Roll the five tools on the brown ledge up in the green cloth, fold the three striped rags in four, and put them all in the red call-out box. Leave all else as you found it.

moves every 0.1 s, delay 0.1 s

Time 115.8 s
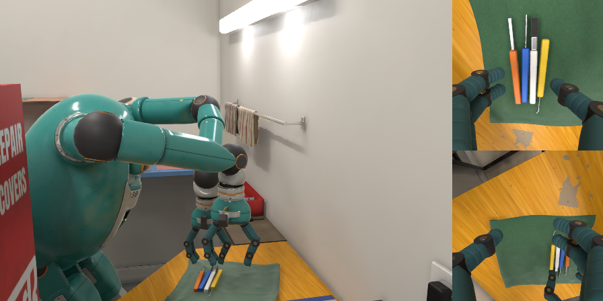C511 R503608486500600500402500518061t500461645i512539647m488538647e444531445 L488628533501600501597500476055t500537646i512465647m488464647e484533596

L507496523501509499500
L508496527502509500500
L507496531502509500500
L507497533502510499500
L508498535502510499500
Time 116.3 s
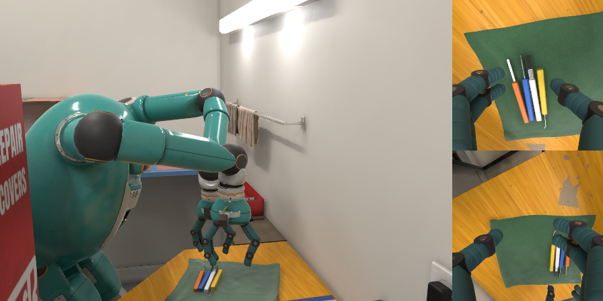C511 R503608486500600500402500518061t500461645i512539647m488538647e444531445 L492626547503600504591499459055t500537646i512465647m488464647e488527606

L509498536502509500500
L509497537501509500500
L509498539502509500500
L509498539502509499500e502488527
L508499538502509499500
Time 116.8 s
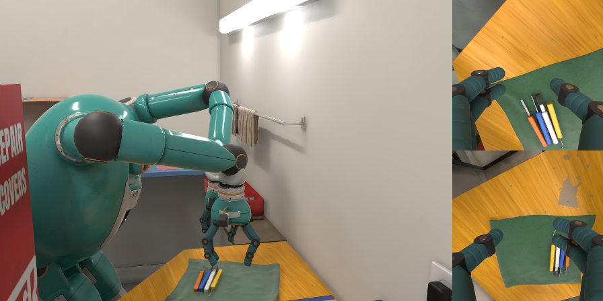C511 R503608486500600500402500518061t500461645i512539647m488538647e444531445 L497625568505600506583499444055t500537646i512465647m488464647e492522622

L508499537502510500500
L508500537502510500500
L509499534501509500500
L508499533501509500500
L507500533500509501500
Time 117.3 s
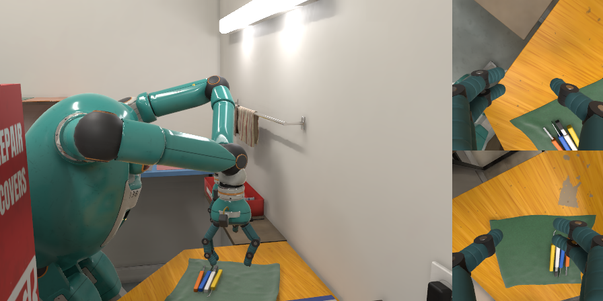C511 R503608486500600500402500518061t500461645i512539647m488538647e444531445 L502624587507600507571500430055t500537646i512465647m488464647e492518638

L507501534500509501500
L507501535500509501500e494495531
L508501537499509501500e492495532
L508501538499508502500
L508502538499508502500
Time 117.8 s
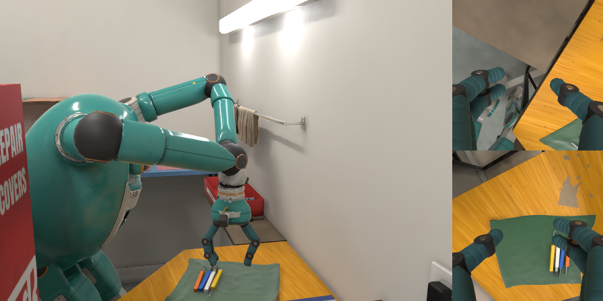C511 R503608486500600500402500518061t500461645i512539647m488538647e444531445 L506625607506600505558500418055t500537646i512465647m488464647e489516655

L507503538500509502500
L507503537500509501500
L507503535499509501500e487507533
L507504534499509502500e487510532
L507505533500509502500
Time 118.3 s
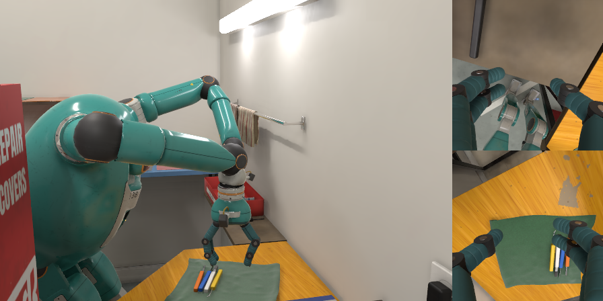C511 R503609486500600500402500518061t500461645i512539647m488538647e444532445 L509626627504600502543501410055t500537646i512465647m488464647e483518673

L508504530500509501500
L508506528499509501500
L507507524499509501500
L507507520499509501500
L508508516499508501500
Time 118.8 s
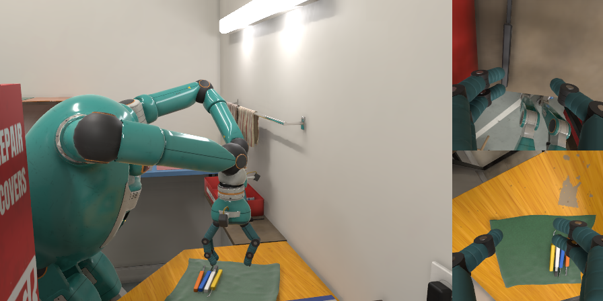C511 R503608486500600500402500518061t500461645i512539647m488538647e444532445 L513629642502600501527500404055t500537646i512465647m488464647e477522684

L507510511500506501500
L505513507500504501500
L504515504
L503514503
L501508501
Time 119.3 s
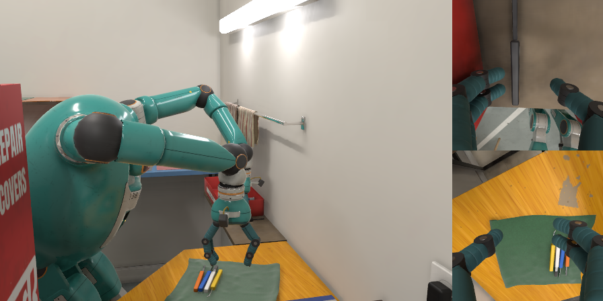C511 R503608486500600500402500518061t500461645i512539647m488538647e444532445 L517636647500600500519500402055t500537646i512465647m488464647e477527686

hold
hold
L500501500
L500502500
L500503501
L500504501
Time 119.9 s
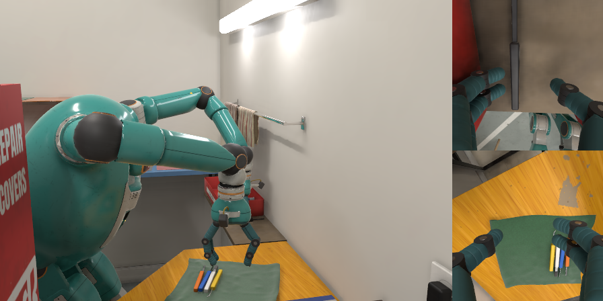C511 R503608486500600500402500518061t500461645i512539647m488538647e444532445 L517637647500600500519500402055t500537646i512465647m488464647e478528685

L500504500
L500504500
L500504500
L500504500
L500504500
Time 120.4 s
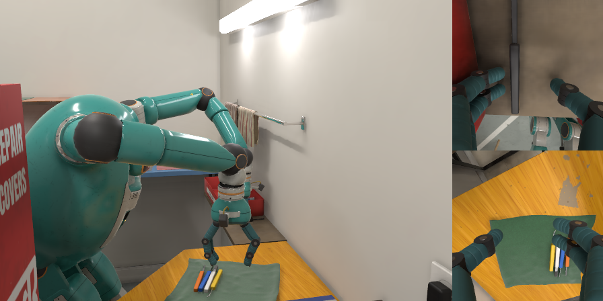C511 R503608486500600500402500518061t500461645i512539647m488538647e444532445 L517640647500600500519500402055t500537646i512465647m488464647e479530685

L500504500
L500504500e502498496
L500504500e503499495
L500500500e499502502
Le498503504
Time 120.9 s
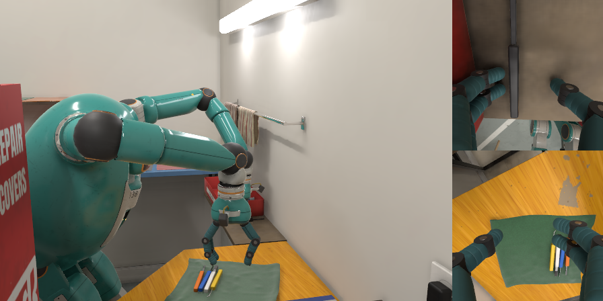C511 R503608486500600500402500518061t500461645i512539647m488538647e444531445 L517641647500600500519500402055t500537646i512465647m488464647e480530683

hold
Li500499500
hold
hold
Lt500496500i500504500m500504500
Lt500495500i500505500m500505500
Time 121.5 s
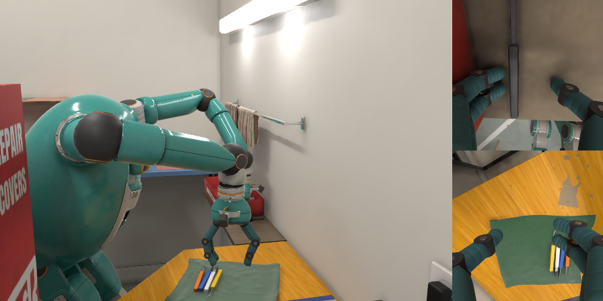C511 R503608486500600500402500518061t500461645i512539647m488538647e444532445 L517641647500600500519500402056t500537646i512464647m488464647e479531684

Lt500495500i500505500m500505500
Lt500495500i500505500m500505500
Lt500495500i500505500m500505500
Lt500494500i500505500m500505500
Lt500494500i500505500m500506500
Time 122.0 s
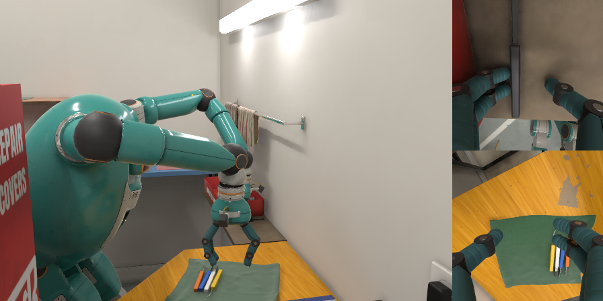C511 R503608486500600500402500518061t500461645i512539647m488538647e444532445 L517641647500600500519500402041t500529646i512471647m488472647e479531684

Lt500494500i500505500m500506500
Lt500494500i500505500m500506500
Lt500494500i500505500m500506500
Lt500494500i500505500m500506500
Lt500494500i500505500m500506500
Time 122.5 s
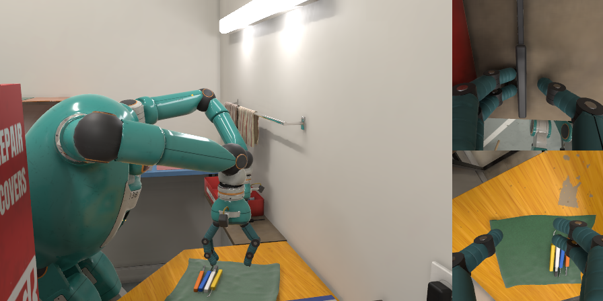C511 R503608486500600500402500518061t500461645i512539647m488538647e444532445 L517641647500600500519500402024t500520646i512479647m488480647e479531684

Lt500494500i500505500m500506500
Lt500494500i500505500m500506500
Lt500494500i500505500m500506500
Lt500494500i500505500m500506500
Lt500498499i500501499m500502499
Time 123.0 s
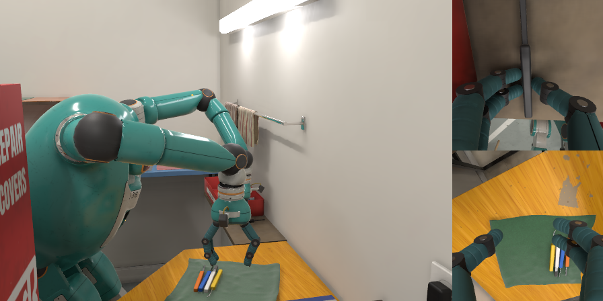C511 R503608486500600500402500518061t500461645i512539647m488538647e444532445 L517641647500600500519500402010t500513646i512485647m488487648e479531684

Lt500494497i500504498m500505497
Lt500490495i500507497m500508496
Lt500488494i500509497m500509496
Lt500489495
Lm500509496
L500500500
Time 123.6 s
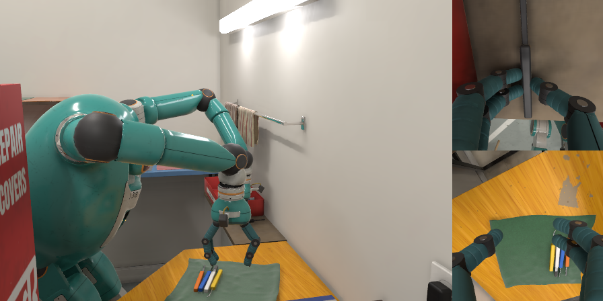C511 R503608486500600500402500518061t500461645i512539647m488538647e444532445 L517641647500600500519500402007t500511645i512486646m488488647e479531684

hold
hold
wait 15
L500498500
L500496500
L500495499
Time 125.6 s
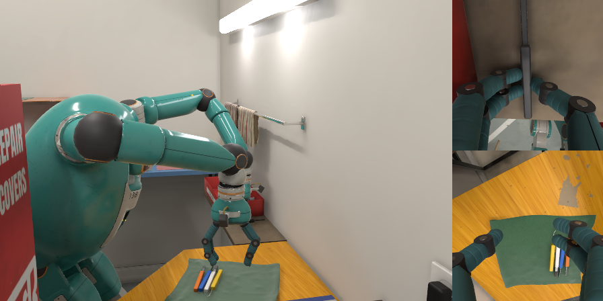C511 R503608486500600500402500518061t500461645i512539647m488538647e444532445 L517641647500600500519500402007t500511645i512486646m488488647e479530684

L500496499
hold
L500499500
hold
hold
L500495500
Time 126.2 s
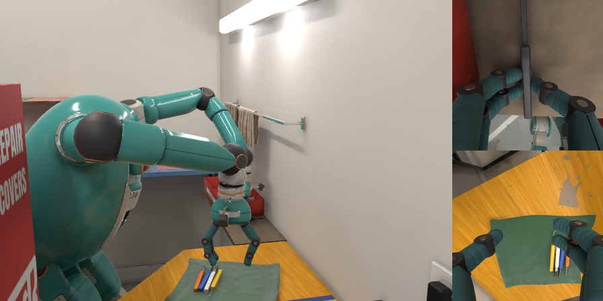C511 R503608486500600500402500518061t500461645i512539647m488538647e444532445 L517639647500600500519500402007t500511645i512486646m488488647e479529685

L500491500
L499489499
L498489500
L497489500
L497490499
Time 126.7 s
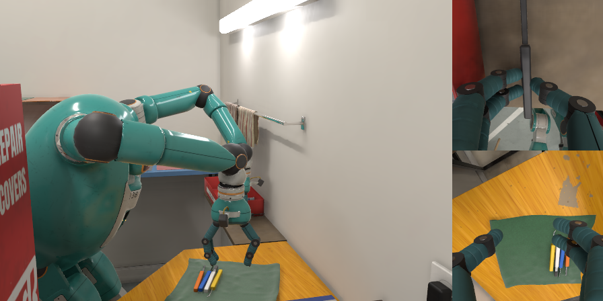C511 R503608486500600500402500518061t500461645i512539647m488538647e444532445 L516634647500600500519500402007t500511645i512486646m488488647e477527686

L498494499
hold
hold
hold
L499499495500499500500
L498497489500497500500
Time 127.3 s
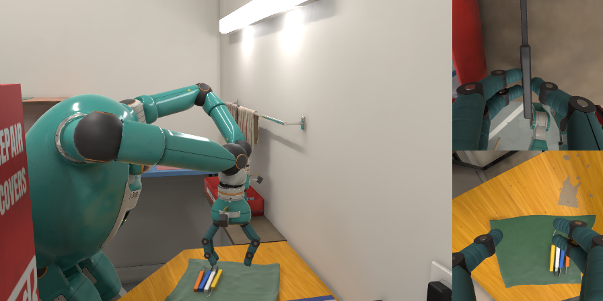C511 R503608486500600500402500518061t500461645i512539647m488538647e444532445 L515632647500600500519500402007t500511645i512486646m488488647e476525687

L498495483501496499500
L497494479501494499500
L496493474500492500500
L496493472500492500500e510492483
L496494471500492499500
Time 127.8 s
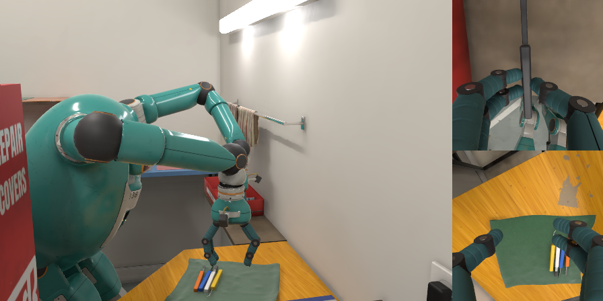C511 R503608486500600500402500518061t500461645i512539647m488538647e444532445 L514629637501600501529500404007t500511645i512486646m488488647e479524682

L495494470501491499500
L495493470501491499500
L495495471500492500500
L495495471500492500500
L495495471500491499500
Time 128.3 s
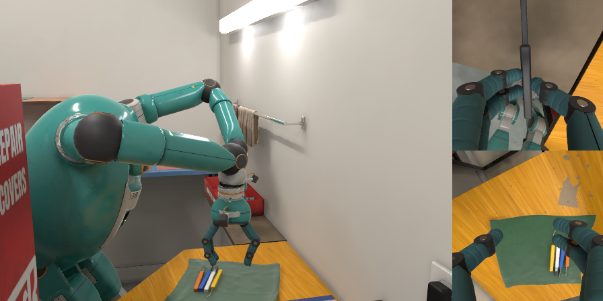C511 R503608486500600500402500518061t500461645i512539647m488538647e444532445 L511626622502600502542501409007t500511645i512486646m488488647e485521672

L494496471500491499500
L495497471500492499500e508496476
L495497471500492499500
L495497470500491500500
L494499471501491500500
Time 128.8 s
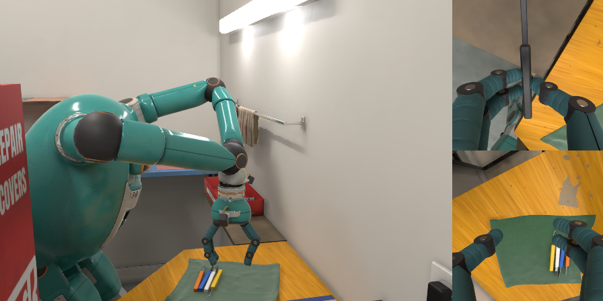C511 R503608486500600500402500518061t500461645i512539647m488538647e444531445 L508624605503600502558500418007t500511645i512486646m488488647e489519659

L494498471501492499500
L494498471500492499500
L494499471500492499500
L494500469500491500500e503500471
L493501468499491500500
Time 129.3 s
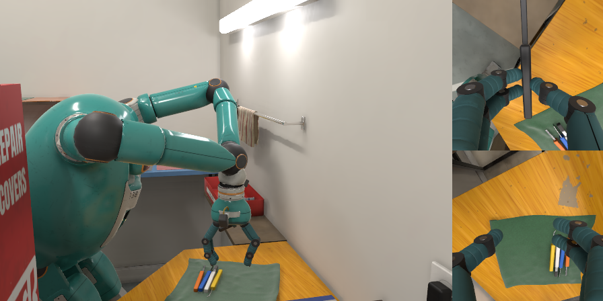C511 R503608486500600500402500518061t500461645i512539647m488538647e444532445 L505623589504600504570500429007t500511645i512486646m488488647e492520645

L493501466499492500500
L492501465499492500500
L491501463499491500500
L491502462499491500500
L491502461499492501500
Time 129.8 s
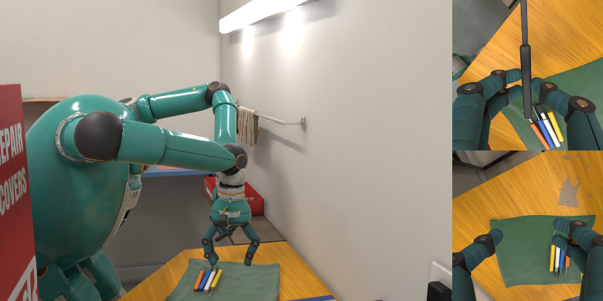C511 R503608486500600500402500518061t500461645i512539647m488538647e444531445 L501624570503600503581500441007t500511645i512486646m488488647e493523629

L491503462499492500500t500490496i500509496m500509497
L491503463499492500500
L491503464499492500500e493508469
L491504465499491500500e491507468
L492504467499491500500
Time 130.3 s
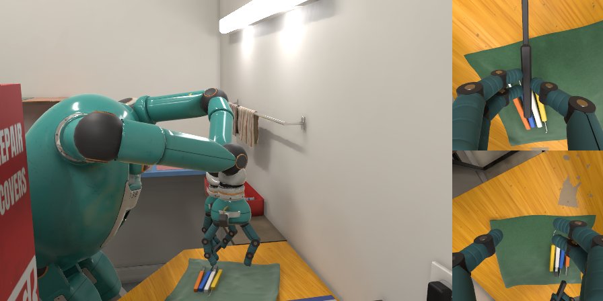C511 R503608486500600500402500518061t500461645i512539647m488538647e444532445 L496625549501600502589500455007t500511645i512486646m488488647e490528611

L493503470499492500500
L493505474499492500500
L495506477499491500500
L495506480499491500500
L496507485499492500500
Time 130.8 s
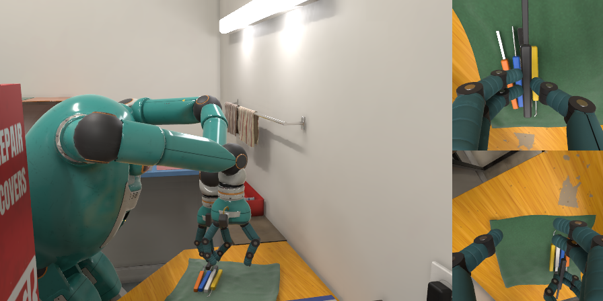C511 R503608486500600500402500518061t500461645i512539647m488538647e444532445 L492628534501600501596500470007t500511645i512486646m488488647e485534598

L497508490499492500500
L499511495499494500500
L500513498499497500500
L500514500
L500514501500499500500
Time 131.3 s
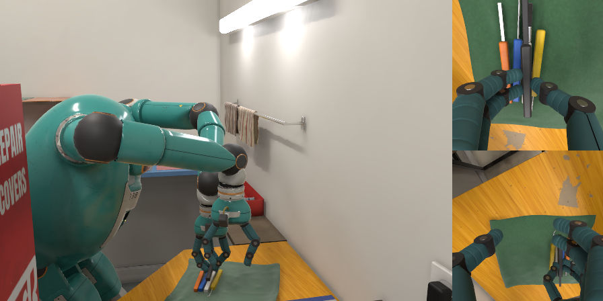C511 R503608486500600500402500518061t500461645i512539647m488538647e444532445 L491632529500600500598500482007t500511645i512486646m488488647e483539593

L500509500
hold
hold
hold
hold
L501502500
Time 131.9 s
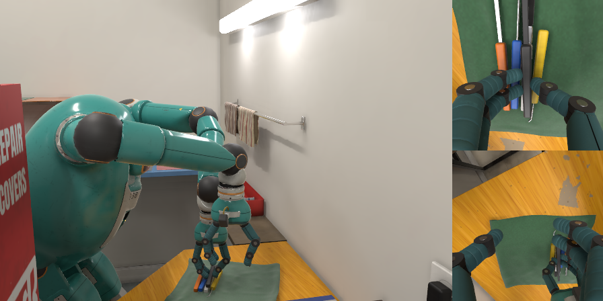C511 R503608486500600500402500518061t500461645i512539647m488538647e444532445 L491637529500600500599500483007t500511645i512486646m488488647e483541592

L501503500
L500504500
L500504500
L501504500
L500501500
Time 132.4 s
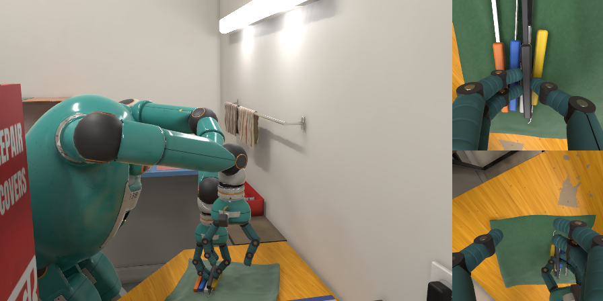C511 R503608486500600500402500518061t500461645i512539647m488538647e444532445 L491638528500600500599500483007t500511645i512486646m488488647e483542592

L499500501
hold
hold
hold
hold
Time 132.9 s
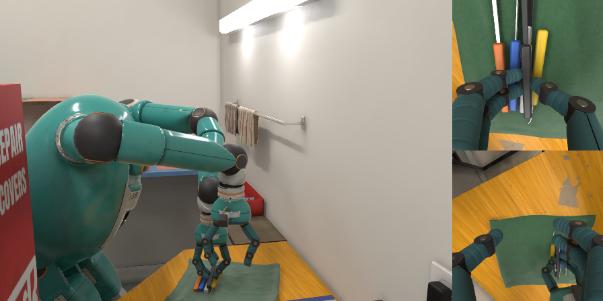C511 R503608486500600500402500518061t500461645i512539647m488538647e444532445 L491638529500600500599500483007t500511645i512486646m488488647e483542592

Lt500493498i500505499m500506498
L500500500t500498500i500501500m500502500
Lt500501500i500499500m500499500
L500499500t500502500i500498500m500498500
Lt500504499i500497499m500496499
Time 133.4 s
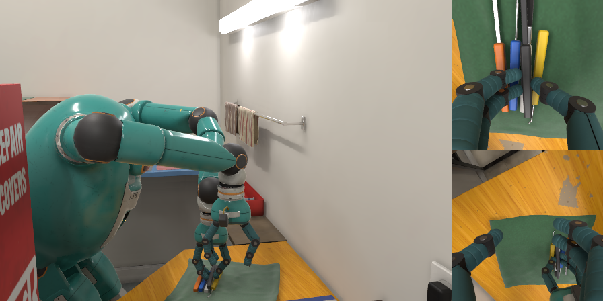C511 R503608486500600500402500518061t500461645i512539647m488538647e444532445 L491638529500600500599500483010t500513646i512485647m488487647e483542592

Lt500504499i500496499m500496499
Lt500505500i500497500m500496500
Li500500501
hold
Rt500503500i500497500m500497500 Lt500504500i500498500m500497500
R496502501t500512500i500488500m500488500 L500498500m500497500
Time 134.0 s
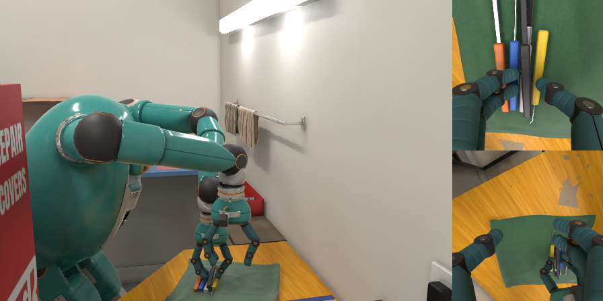C511 R503608486500600500402500518061t500461645i512539647m488538647e444532445 L491638529500600500599500483020t500519646i512482647m488482647e483542592

R492504502i500488500m500488500 L500495500
R487506504t500512500i500488500m500488500 L500491500
R483508506t500502500i500498500m500498500 L500489500
R480509507500499500500t500507499i500494499m500494499 L500489500
R480510509t500502500i500498500m500499500 L500489500
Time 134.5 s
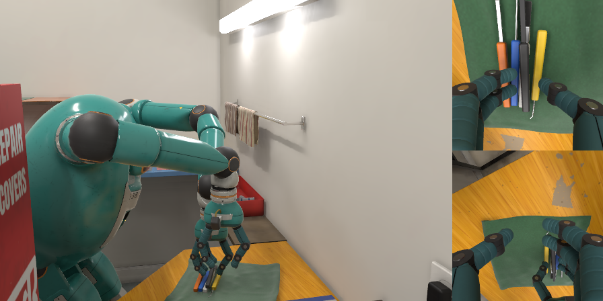C511 R498611488500600500402500518035t500474645i512526647m488525647e441531444 L491634529500600500599500483026t500522646i512479646m488479647e483540593

R480511510t500506499i500495499m500495499 L500491500500500501500
R481512511t500501500i500498500m500498500 L500494501
R482512513t500504499i500497499m500497499 L498497505
R482512515t500500501i500499501m500499501 L495498509
R483513516t500503500i500497500m500497500 L493498515
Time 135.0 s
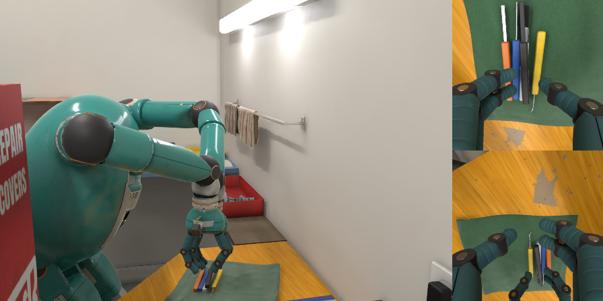C511 R487617493500600499401500517026t500478645i512521646m488521646e439532443 L490630530500600500599500483026t500522646i512479646m488479647e484536595

R484513517t500499501i500500501m500500501 L490498519
R485513517 L488499522
R485513517i500501500m500501500 L487499523
R484513516t500499500 L486499523
R484513515 L486500523
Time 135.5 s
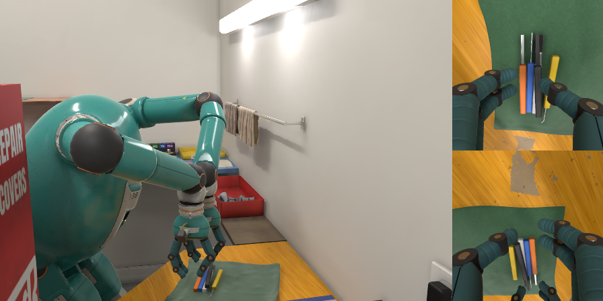C511 R478624502500600499401500517025t500479645i512521647m488521647e443537444 L485629540500600500599500483026t500522646i512479646m488479647e487530602

R484514513 L486502521
R485514512e508510503 L486504519
R485512510 L487508517
R486511508 L488510515
R489509505 L490509512
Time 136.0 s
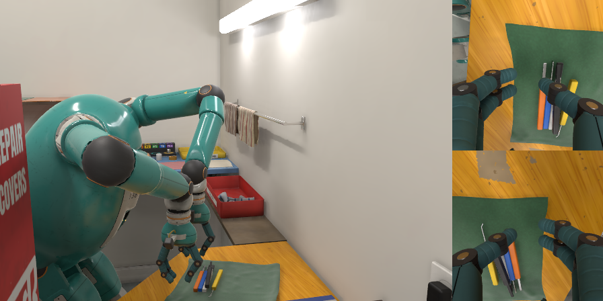C511 R470631510500600500401500517026t500478645i512521647m488521646e447543446 L477631551500600500599500483026t500522646i512479646m488479647e488525607

R493506503 L493506509
R496504502 L496504504
R498501501
L500500500
hold
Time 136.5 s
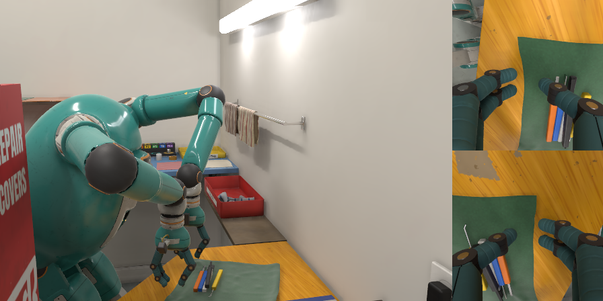C511 R466634511500600500401500517026t500478645i512521647m488521646e448546446 L474634555500600500599500483026t500522646i512479646m488479647e488525607

R501500500 L500500500
R501503499 L501503500
R500506499 L502506501
R500508499 L502507501
R500507499501499500500 L502507501
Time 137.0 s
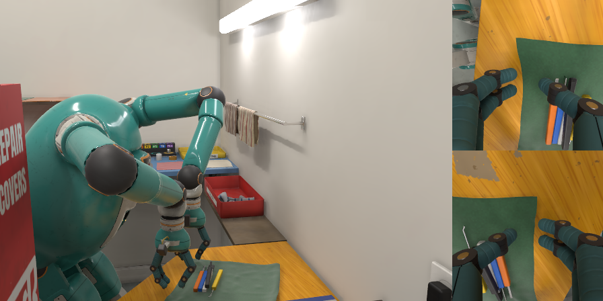C511 R467636511500600500401500517026t500478645i512521647m488521646e448547446 L475636555500600500599500483026t500522646i512479646m488479647e489526607

R500507498 L503508501
R501507498500500500500 L503507501501499500500
R501507499 L502507500
R500507499 L502507500
L501505501
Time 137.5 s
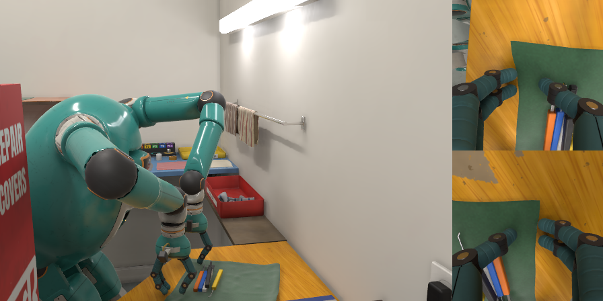C511 R467640510500600500401500516026t500478645i512521647m488521646e447549446 L476640555499600501599501484026t500522646i512479646m488479647e489529606

R500502500
hold
hold
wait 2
R500501500 L500501500
R500502500 L500502500
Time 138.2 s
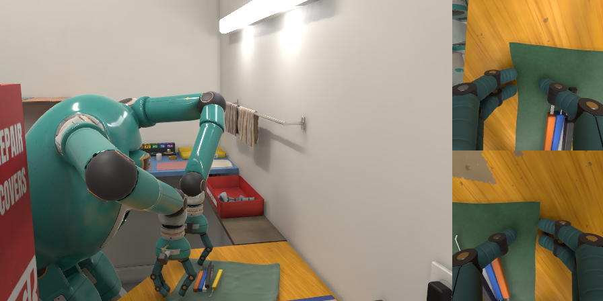C511 R467641510500600500401500516026t500478645i512521647m488521646e447550446 L476641555499600501599501484026t500522646i512479646m488479647e489530606

R500503500 L500503500
R500503500 L500503500
hold
R499503500 L500502500500500500500
Rt500499501
hold
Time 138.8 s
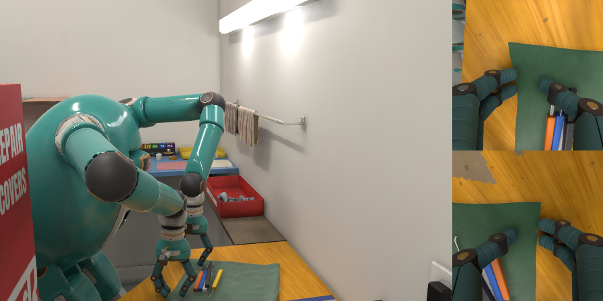C511 R467642510501600500401501516025t500479645i512521646m488521646e448550446 L476641555500600500599500484025t500522645i512479646m488479647e489530606

hold
R500502500t500504500i500496500m500495500 Lt500496500i500504500m500505500
R501502499 L501502500
R502502499t500504500i500495500 L502502499t500496500i500504500m500505500
Rt500504500i500495500m500495500 L502502500t500496500i500504500m500505500
R501502500t500504500i500495500m500495500 L502502500t500496500i500504500m500505500
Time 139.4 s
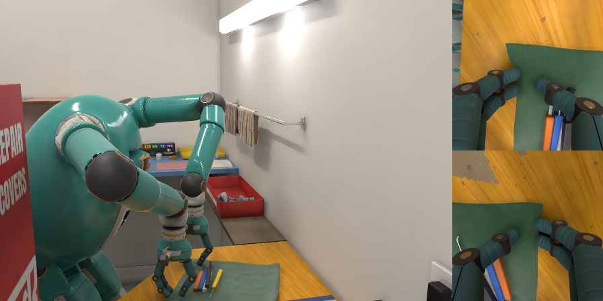C511 R468641510501600500401501516018t500482645i512517646m488517646e448550446 L477641555500600500599500484018t500518645i512483646m488483647e489531606

R502502500t500504500i500495500m500495500 L502502500i500504500m500505500
R502502499t500504500i500495500m500495500 L502502500t500496501i500505500m500505500
R502502499t500503501i500495500m500495500 L502502500i500505500m500505500
R502502499t500503501i500495500m500495500 L502502500t500496500i500505500m500505500
R502502499t500504501i500495500m500495500 L502502500t500495500i500505500m500505500
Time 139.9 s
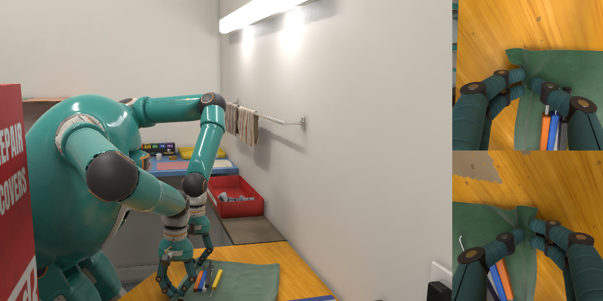C511 R469641510500600500401500516004t500488645i512510647m488509647e448550446 L478641555500600500599500484005t500512645i512490646m488490647e489531607

Rt500504500i500495500m500495500 Li500505500m500505500
Rt500505500i500495500m500495500 Lt500496500i500505500m500506500
Rt500505500i500495500m500494500 L500503500t500495500i500505500m500506499
Rt500502500i500495500 Lt500495500i500506500m500507499
Rt500506497i500494497m500494497 Lt500497499i500503499m500504499
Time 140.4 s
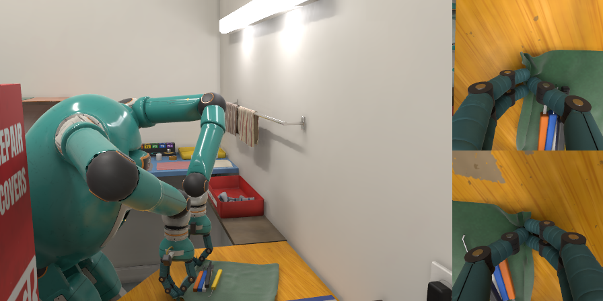C511 R469641510501600500401500516000t500492646i512504647m488504648e448550446 L479641555500600500599500484000t500508646i512495647m488495647e489531607

R500503499t500513494i500489495m500489495 L500503501t500490495i500508496m500510496
Rt500518491i500486493m500486493 L500503501t500484491i500513493m500515493
Rm500486493 Lt500482490i500514493m500516492
R500502500 Lt500483491
Li500512494
